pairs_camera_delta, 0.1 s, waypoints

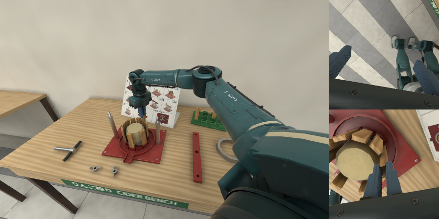R -120 28 649, 0 83 56, 63 -43 64, 9. L -459 134 87, 1 83 56, 89 -26 37, 110. Base. Head -35 34. Camera 551, 0 -83 -56

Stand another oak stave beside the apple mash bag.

R: position x=+0 y=+8 z=+5 rotation rx=+0.0 ry=-0.3 rz=-0.3 grip=-9 | L: position x=+0 y=+0 z=+0 rotation rx=+0.1 ry=+0.0 rz=+0.0 | base forward=+0 left=+0 turn_left=+0.0 | head pan=+0.2 tilt=+0.0
